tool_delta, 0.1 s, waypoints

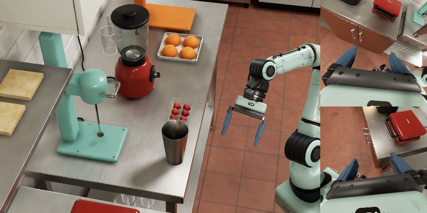R 222 1256 1111, -34 66 -67, -93 -13 33, 94. L 444 1256 718, -75 66 8, 2 -10 100, 94. Camera 1545, -2 71 71, 100 2 0

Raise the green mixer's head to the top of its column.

R499503500499499498500 L500500500
